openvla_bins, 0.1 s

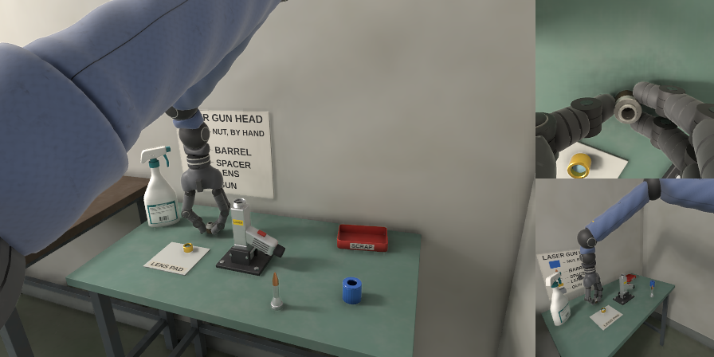R -163 131 1057, 9 93 36, 100 -9 -2, 13, tips 0 -19 177, 15 17 178, -15 16 178. Base. Camera 525, -6 -93 -36

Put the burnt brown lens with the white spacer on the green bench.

128 130 129 128 128 128 0 128 128 128 128 128 128 128 128 128 128 128 128
